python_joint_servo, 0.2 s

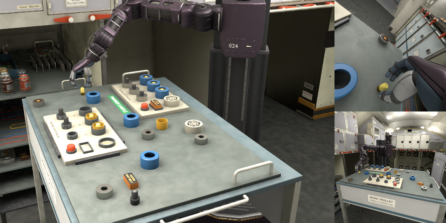R joints 66 106 -86 97 55 -57 79, 303 -620 854, 0 0 -100, 34 -94 -1, 30, tips 13 18 105, 20 61 105, 5 61 106, -8 34 55, -18 33 50. Torso joints 586. Base. Camera 1794 -53 1438, -90 -13 -41, -15 99 0
arm.servo_j([1.152, 1.842, -1.502, 1.700, 0.964, -1.001, 1.385])
arm.gripper.move(0.030)
arm.move_thumb(0.013, 0.018, 0.105)
arm.move_index(0.020, 0.061, 0.105)
arm.move_middle(0.005, 0.061, 0.106)
arm.move_ring(-0.008, 0.034, 0.055)
arm.move_little(-0.018, 0.033, 0.050)
torso.move(0.586)
base.move(0.000, 0.000, 0.000)

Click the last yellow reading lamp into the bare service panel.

arm.servo_j([1.138, 1.836, -1.536, 1.699, 0.935, -0.965, 1.425])
arm.gripper.move(0.021)
arm.move_thumb(0.013, 0.023, 0.105)
arm.move_index(0.020, 0.056, 0.105)
arm.move_middle(0.005, 0.055, 0.105)
arm.move_little(-0.018, 0.033, 0.049)
